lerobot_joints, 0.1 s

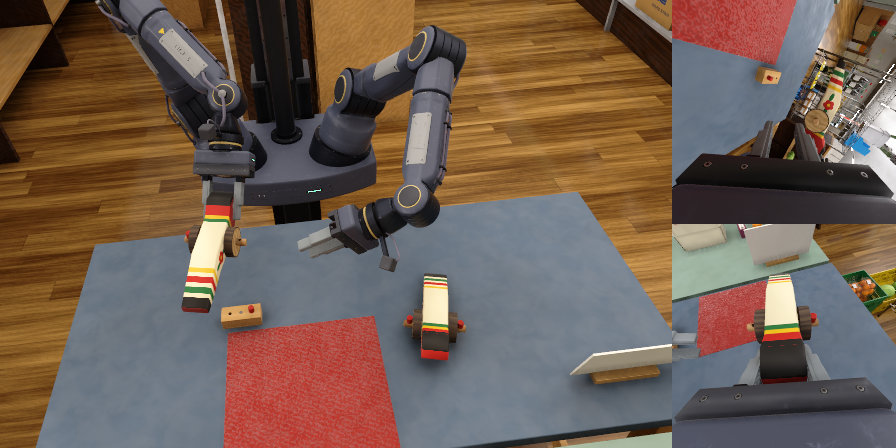R joints -26 12 6 123 -77 47 94, 464 -130 1006, 69 -15 -71, -22 -98 0, 48. L joints 9 46 14 77 35 67 -1, 545 34 964, -10 -88 -46, 29 -47 84, 30. Torso joints 457. Base. Camera 1282 39 1717, -73 5 -69, 11 99 -5
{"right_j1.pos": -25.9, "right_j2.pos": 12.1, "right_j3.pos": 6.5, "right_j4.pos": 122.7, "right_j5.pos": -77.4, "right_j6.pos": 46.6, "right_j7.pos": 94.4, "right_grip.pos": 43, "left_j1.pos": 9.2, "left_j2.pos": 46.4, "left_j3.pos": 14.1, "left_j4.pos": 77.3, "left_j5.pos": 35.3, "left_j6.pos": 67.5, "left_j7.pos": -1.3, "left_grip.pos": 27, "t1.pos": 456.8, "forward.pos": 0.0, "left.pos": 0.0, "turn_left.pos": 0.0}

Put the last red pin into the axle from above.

{"right_j1.pos": -21.4, "right_j2.pos": 6.2, "right_j3.pos": 3.4, "right_j4.pos": 125.7, "right_j5.pos": -77.4, "right_j6.pos": 43.1, "right_j7.pos": 90.0, "right_grip.pos": 34, "left_j1.pos": 5.8, "left_j2.pos": 48.0, "left_j3.pos": 13.3, "left_j4.pos": 73.2, "left_j5.pos": 26.9, "left_j6.pos": 68.8, "left_j7.pos": -9.0, "left_grip.pos": 27, "t1.pos": 456.9, "forward.pos": -0.1, "left.pos": -0.1, "turn_left.pos": 0.0}
